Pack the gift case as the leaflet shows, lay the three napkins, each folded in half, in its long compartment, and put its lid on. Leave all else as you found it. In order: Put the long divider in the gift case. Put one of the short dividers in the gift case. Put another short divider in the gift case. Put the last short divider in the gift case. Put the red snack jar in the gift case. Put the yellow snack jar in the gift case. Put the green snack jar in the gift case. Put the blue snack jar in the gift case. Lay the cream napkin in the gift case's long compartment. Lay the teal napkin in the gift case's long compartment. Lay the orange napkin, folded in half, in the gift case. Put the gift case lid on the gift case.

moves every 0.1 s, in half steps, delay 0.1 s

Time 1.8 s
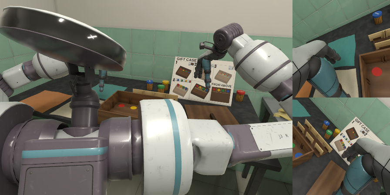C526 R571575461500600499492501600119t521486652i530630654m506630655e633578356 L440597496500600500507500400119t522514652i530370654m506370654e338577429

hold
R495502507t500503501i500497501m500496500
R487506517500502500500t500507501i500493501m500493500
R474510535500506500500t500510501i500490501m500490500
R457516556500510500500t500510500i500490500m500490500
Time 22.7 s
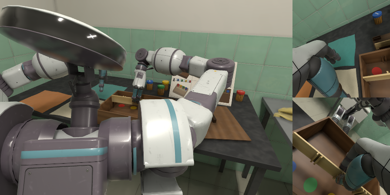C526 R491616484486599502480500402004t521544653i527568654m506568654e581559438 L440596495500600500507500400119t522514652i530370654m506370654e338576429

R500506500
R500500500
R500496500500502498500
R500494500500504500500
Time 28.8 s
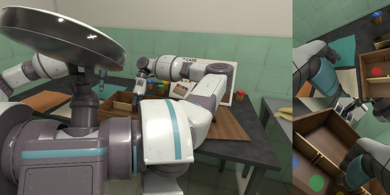C526 R491628484485599500476497403004t521544653i527569655m506568654e581564438 L440596495500600500507500400119t522514652i530370654m506370654e338577429

R500526500
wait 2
R500516500
R500512500
R500506500
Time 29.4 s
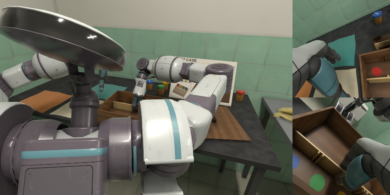C526 R491629484485599500476497403004t522544653i527569655m506568654e581565438 L440596495500600500507500400119t522514652i530370654m506370654e338577429

R500500500
R500496500
R500494500
hold
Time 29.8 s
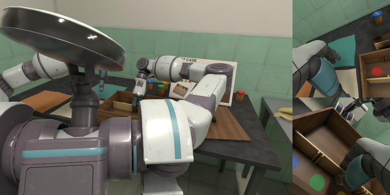C526 R491629484485599500476496403004t522544653i527569655m506568654e581564438 L440597496500600500507500400119t522514652i530370654m506370654e338577429

hold
hold
R500502500
R500506500
R500508500
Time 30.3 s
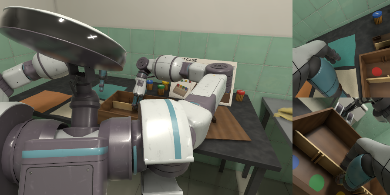C526 R491628484485599500476496403004t522544653i527569655m506568654e581564438 L440597496500600500507500400119t522514652i530370654m506370654e338577429

R500508500t503528489i502482492m500490495
Rt501510497i501494498m500497499
Rt500499500i499500500m500501500
Ri499501500
Rm500501500
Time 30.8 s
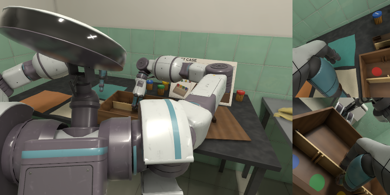C526 R491629484485599500476496403006t522543653i527570655m506569655e581564438 L440596496500600500507500400119t522514652i530370654m506370654e338577429

Rt500500499i500501500m500501500
Rt500498500i500503500m500503500
Rt500494500i501507500m500508500
Rt500492500i502509500m500510500
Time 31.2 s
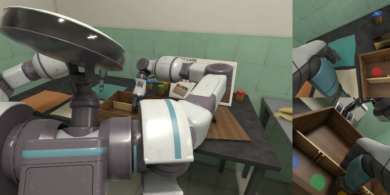C526 R491630484485599500476496403010t522541653i526572655m506571655e581564438 L440597496500600500507500400119t522514652i530370654m506370654e338577429

Rt500495500
Rt500499500i502503500
hold
hold
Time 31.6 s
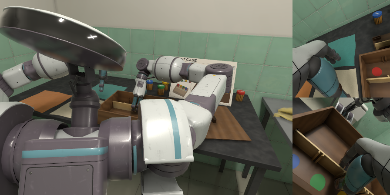C526 R491630484485599500476496403025t522535653i529580655m506580655e581564438 L440597496500600500507500400119t522514652i530370654m506370654e338577429

Rt500501500
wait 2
R500494500t500497500i500503500m500503500
R500488500
R500476500
R500466500500502500500
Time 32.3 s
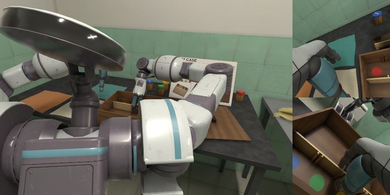C526 R491628484485599500476496403030t521533653i530583655m506583655e581564438 L440597496500600500507500400119t522514652i530370654m506370654e338577429

R500454500499504496500t500498500i500502500m500502500e500486498
R500448500499506492500
R498440500500508488500
R498436502499512486500
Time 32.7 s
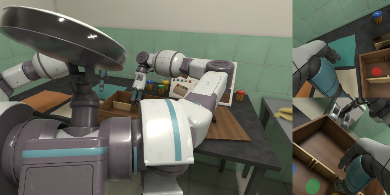C526 R491618484489599500473497404033t521531653i530585655m506585655e581561438 L440597496500600500507500400119t522514652i530370654m506370654e338576429

R501440504499518484500
R503452508498524486500
R506468513499528492500
R507482517499532496500
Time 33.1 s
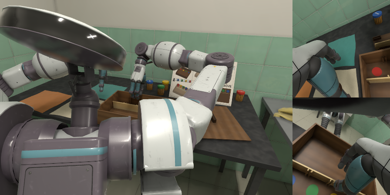C526 R491607485499600500460500408034t521531653i530585655m506585655e579553438 L440597496500600500507500400119t522514652i530370654m506370654e338576429

R509492519500536500500
R509496519500536500500
R510496521500536502500
R509494519500536502500
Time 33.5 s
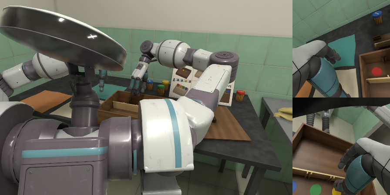C526 R493605489501600499439500421034t521531653i530585655m506585655e582551435 L440597496500600500507500400119t522514652i530370654m506370654e338576429

R510494521502538502500
R509494519502538500500
R509496519500538500500
R509496519500536502500e525506481
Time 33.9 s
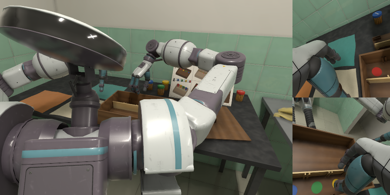C526 R495604493501600500420500440034t521531653i530585655m506585655e587550432 L440597496500600500507500400119t522514652i530370654m506370654e338576429

R509496519500536502500
R509494519500536502500
R509494519502536500500
R507494519502536500500
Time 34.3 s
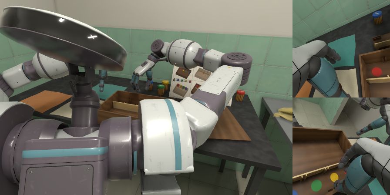C526 R497603497500600499407500463034t521531653i530585655m506585655e592550428 L440597496500600500507500400119t522514652i530370654m506370654e338577429

R506496519500538502500
R504500520500538502500
R502500520502536502500
R498500521502536500500
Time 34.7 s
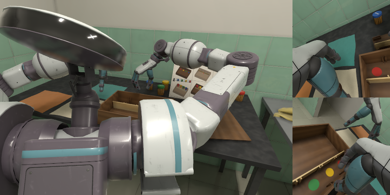C526 R498603501500600499401500489034t521531653i530585655m506585655e595549424 L440597496500600500507500400119t522514652i530370654m506370654e338577429

R498500521500536500500
R495500519500536500500
R497502519502536502500
R498502521502536502500
